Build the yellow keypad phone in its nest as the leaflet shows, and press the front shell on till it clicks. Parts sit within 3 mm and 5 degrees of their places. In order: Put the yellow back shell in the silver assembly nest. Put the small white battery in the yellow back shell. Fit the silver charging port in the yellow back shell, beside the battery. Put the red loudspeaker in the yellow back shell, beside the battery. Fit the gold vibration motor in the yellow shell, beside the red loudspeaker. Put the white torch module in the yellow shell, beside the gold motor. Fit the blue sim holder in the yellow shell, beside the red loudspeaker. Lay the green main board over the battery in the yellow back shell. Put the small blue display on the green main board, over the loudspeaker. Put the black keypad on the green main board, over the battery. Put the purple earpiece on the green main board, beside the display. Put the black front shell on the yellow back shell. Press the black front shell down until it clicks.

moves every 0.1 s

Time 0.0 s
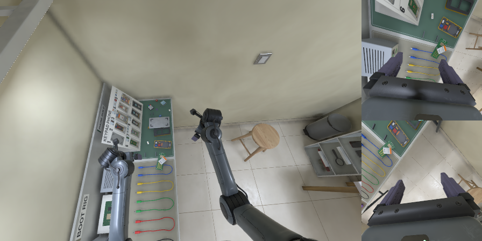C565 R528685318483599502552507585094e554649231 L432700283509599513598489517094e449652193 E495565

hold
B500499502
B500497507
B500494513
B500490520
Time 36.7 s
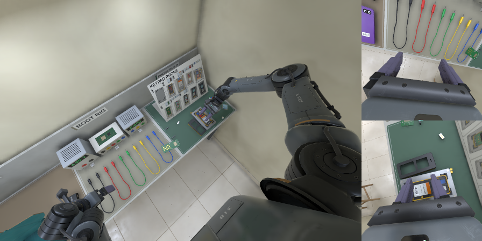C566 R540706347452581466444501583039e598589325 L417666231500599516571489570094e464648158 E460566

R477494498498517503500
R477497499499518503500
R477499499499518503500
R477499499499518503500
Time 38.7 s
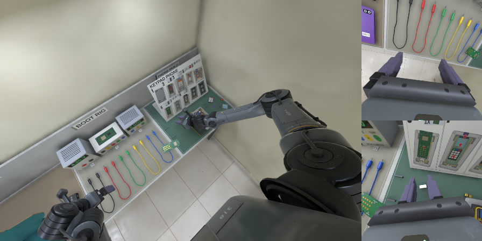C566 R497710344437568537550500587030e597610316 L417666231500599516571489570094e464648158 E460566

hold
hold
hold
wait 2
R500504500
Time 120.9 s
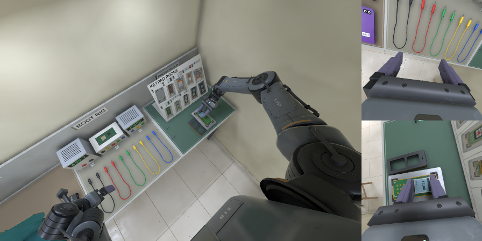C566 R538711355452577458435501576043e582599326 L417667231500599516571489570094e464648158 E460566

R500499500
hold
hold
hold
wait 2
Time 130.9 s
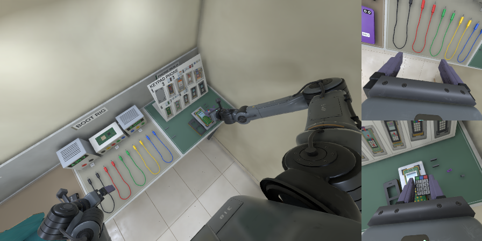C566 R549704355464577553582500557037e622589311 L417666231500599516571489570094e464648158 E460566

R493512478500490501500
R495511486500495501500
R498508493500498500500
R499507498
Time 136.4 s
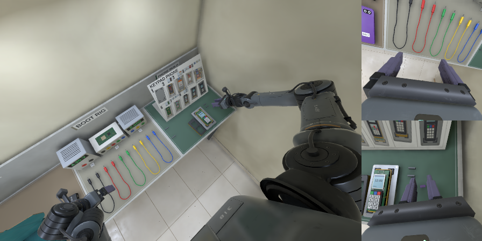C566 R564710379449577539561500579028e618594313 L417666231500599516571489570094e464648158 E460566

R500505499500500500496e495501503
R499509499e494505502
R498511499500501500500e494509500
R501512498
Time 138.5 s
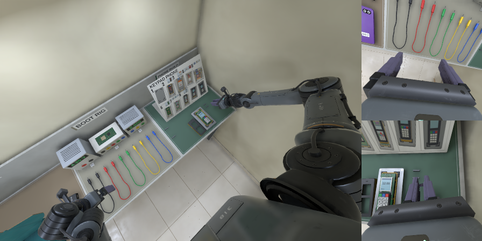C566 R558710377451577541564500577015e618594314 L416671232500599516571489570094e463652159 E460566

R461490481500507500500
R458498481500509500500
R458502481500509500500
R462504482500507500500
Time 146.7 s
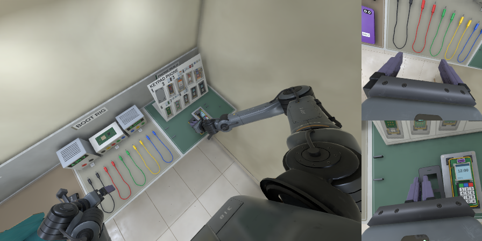C566 R523709337460582541572500570010e609602314 L417666231500599516571489570094e464648158 E460566

R517479523500503500500
R525491534500504500500
R524499534500504500500
R519502528500503500500
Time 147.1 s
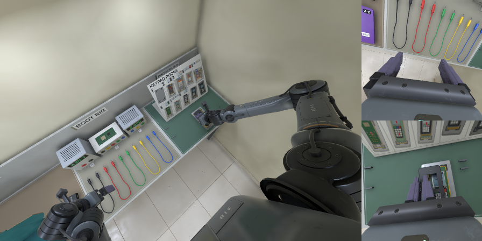C566 R531709351462582544575500566010e613599315 L416670232500599516571489570094e463652159 E460566

R513505518
R507506510
R502507503
R500506501
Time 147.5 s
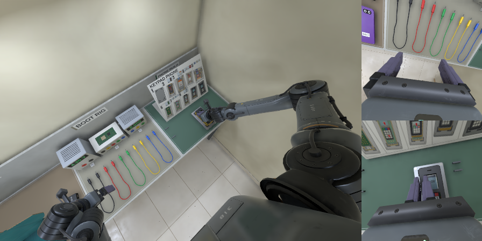C566 R535708354462582544576500565010e614595314 L417666231500599516571489570094e464648158 E460566

hold
R501501500
hold
hold
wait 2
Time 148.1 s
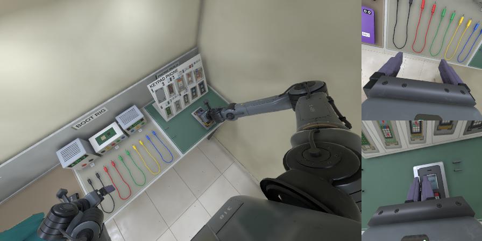C566 R535708354462582544576500565010e614596314 L417666231500599516571489570094e464648158 E460566

hold
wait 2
R500501499501500501500
R500502499
R500503499
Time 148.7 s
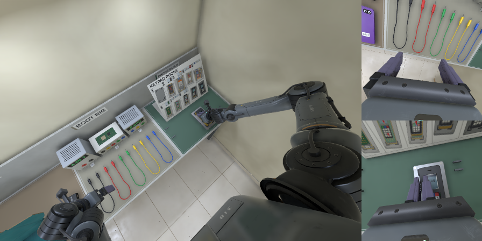C566 R535709354462581545576500565010e614596314 L417666231500599516571489570094e464648158 E460566

R500504500
R500505500
R500504499
hold
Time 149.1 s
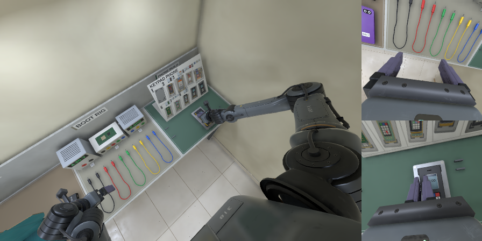C566 R535711354462581545576500565010e613598314 L417666231500599516571489570094e464648158 E460566

R500501500
hold
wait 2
R500500500500500500504
hold
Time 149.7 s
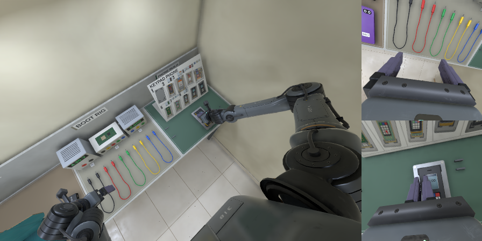C566 R535711354462581545576500565010e613598314 L417666231500599516571489570094e464648158 E460566

hold
hold
hold
hold
R500495500
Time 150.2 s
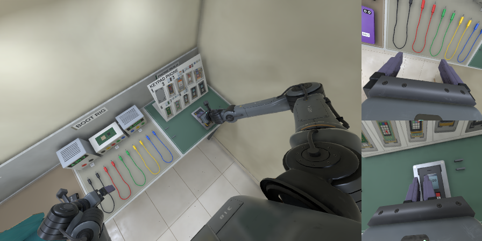C566 R535711354462581545576500565014e613598314 L417666231500599516571489570094e464648158 E460566

R500489500
R500487501
R500488500
R500493500
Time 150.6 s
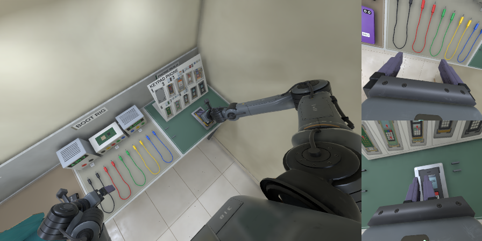C566 R535705354462581545576500565014e615595314 L417666231500599516571489570094e464648158 E460566

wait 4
R500500500500500500518
hold
hold
hold
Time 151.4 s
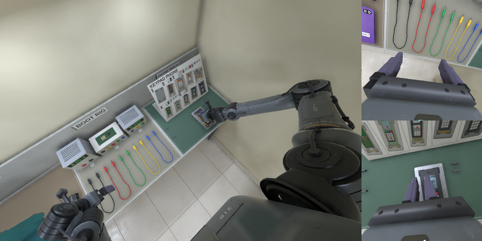C566 R535705354462581545576500565026e615594314 L417666231500599516571489570094e464648158 E460566

hold
hold
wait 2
R504502500
R509504500
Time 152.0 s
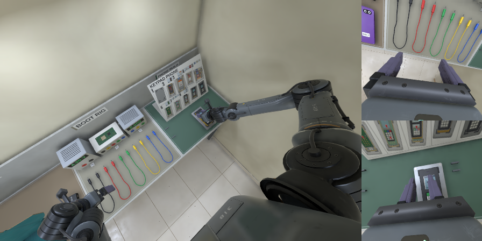C566 R536706354462581545576500565032e616594314 L417666231500599516571489570094e464648158 E460566

R515507501499500499500
R517508501
R512507500
R506506500
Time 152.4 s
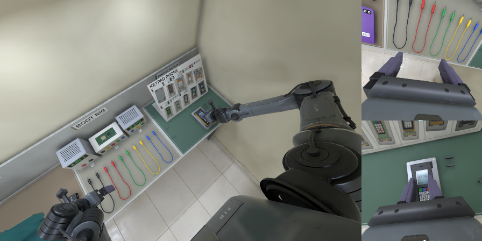C566 R542709354462582544576500565032e617594313 L417666231500599516571489570094e464648158 E460566

R502505501
R501504500
hold
hold
R500502499499500499500
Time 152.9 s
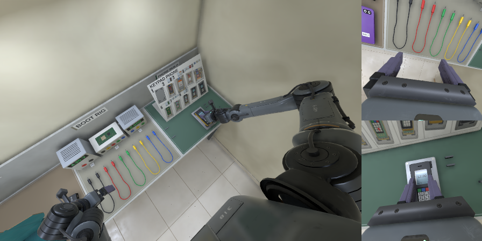C566 R542710354462581544576500565032e617595313 L417666231500599516571489570094e464648158 E460566

hold
hold
R500504499
R500507499
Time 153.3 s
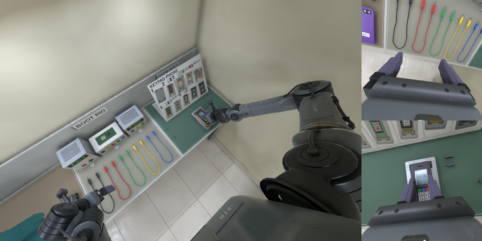C566 R542710354463582544576500565032e617595313 L417666231500599516571489570094e464648158 E460566

R500509499e494504502
R501511498
R501513498
R501515498
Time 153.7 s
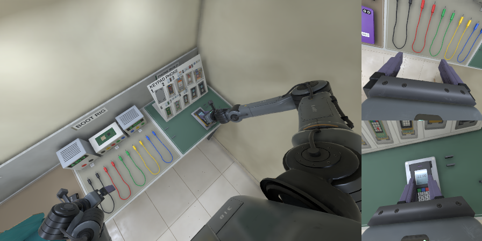C566 R541715355462581544576500565032e615599314 L416671232500599516571489570094e463652159 E460566

hold
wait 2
R500510498
R500505498
R500501498
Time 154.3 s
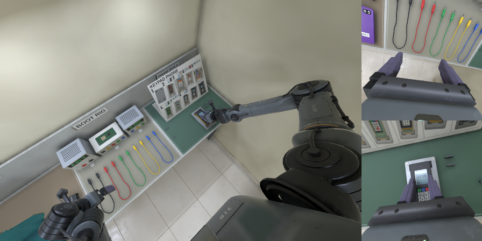C566 R541715355462582544576500565032e615599314 L416671232500599516571489570094e463652159 E460566

R500497499
R500496499
hold
hold
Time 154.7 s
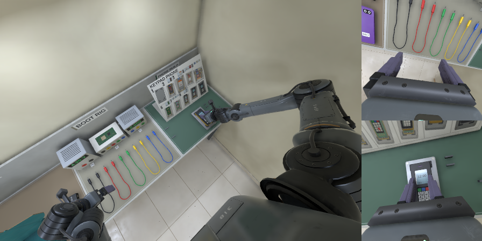C566 R542709354463582543576500565032e617594313 L417666231500599516571489570094e464648158 E460566

hold
R500500500500500500533
hold
hold
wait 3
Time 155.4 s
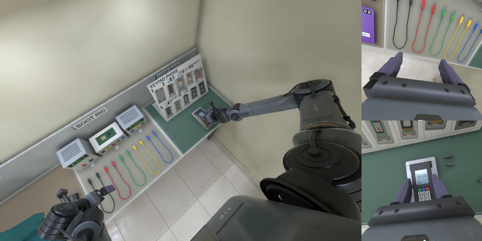C566 R542710354463582543576500565059e617594313 L417666231500599516571489570094e464648158 E460566

hold
hold
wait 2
R500503500
R500506500
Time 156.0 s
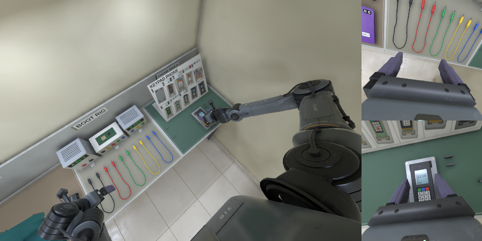C566 R542710354463582543576500565065e616594313 L417666231500599516571489570094e464648158 E460566

R500507500
R500506500
R500504500
hold
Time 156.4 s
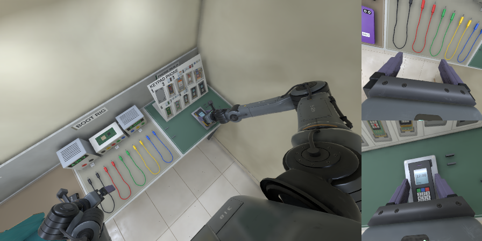C566 R542712354463582543576500565065e615596313 L417666231500599516571489570094e464648158 E460566

hold
hold
R500500500500500500489
hold
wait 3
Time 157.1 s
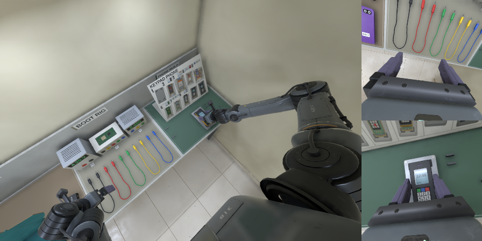C566 R542712354463582543576500565057e615596313 L417666231500599516571489570094e464648158 E460566

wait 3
R500499500
R500498500
R500498500
R500498500
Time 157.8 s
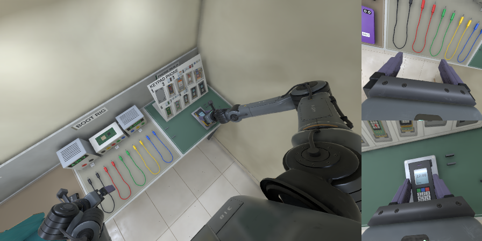C566 R542712354463582543576500565057e616595313 L417666231500599516571489570094e464648158 E460566

R500498500
hold
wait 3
R500501500
R500502500
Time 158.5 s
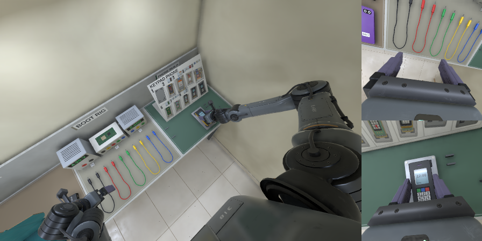C566 R542712354463582543576500565057e616595313 L417666231500599516571489570094e464648158 E460566

R500502500
R500502500
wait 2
R500500500500500500513
hold
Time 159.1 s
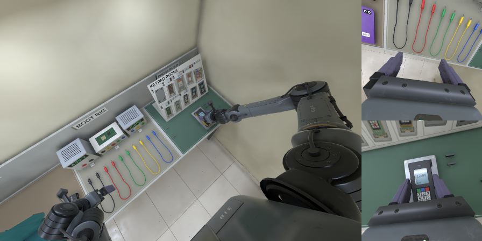C566 R542712354463582543576500565057e615596313 L417667231500599516571489570094e464648158 E460566

hold
hold
hold
hold
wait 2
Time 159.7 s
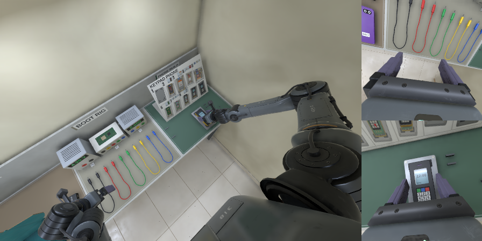C566 R542712354463582543576500565070e615596313 L417667231500599516571489570094e464648158 E460566

R500496499
R500491499
R501483500
R502476498
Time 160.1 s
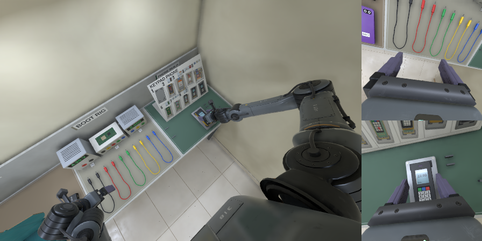C566 R542708354463582543576500565070e617593313 L417666231500599516571489570094e464648158 E460566

R505475491501500501500
R508477483
R513481475501500501500
R515484472502500502500
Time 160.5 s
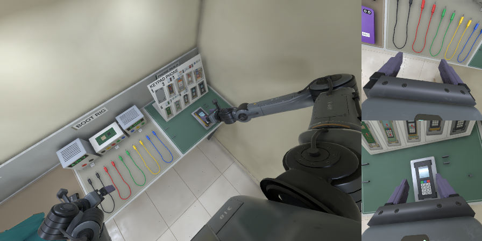C566 R546698347462581545576500565070e624584311 L417666231500599516571489570094e464648158 E460566

R514488472502501502500
R512490475502501501500
R509492483
R505495490
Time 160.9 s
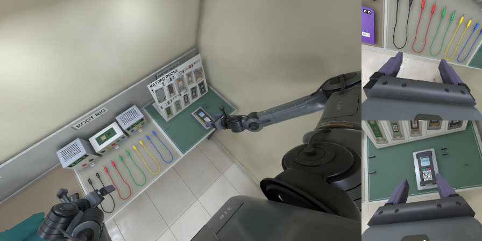C566 R551693336461579547577500564070e629579308 L417667231500599516571489570094e464648158 E460566

R502498496500500501500
R500500499
hold
hold
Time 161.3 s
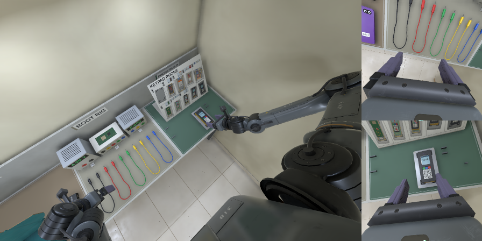C566 R552693335460579547577500564070e629579308 L417666231500599516571489570094e464648158 E460566

hold
hold
hold
hold
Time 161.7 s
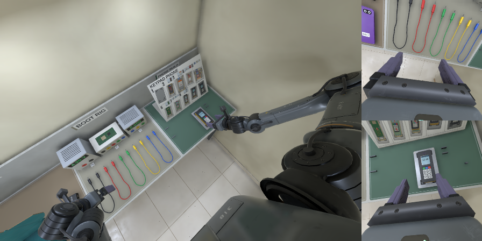C566 R552693335460579547577500564070e629579308 L417667231500599516571489570094e464648158 E460566

hold
hold
hold
hold
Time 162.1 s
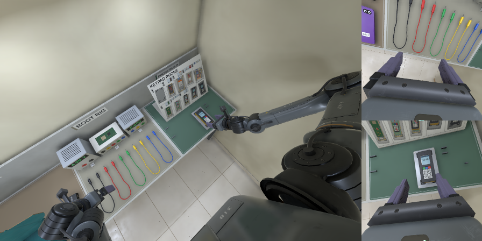C566 R552693335460579547577500564070e629579308 L417667231500599516571489570094e464648158 E460566

done
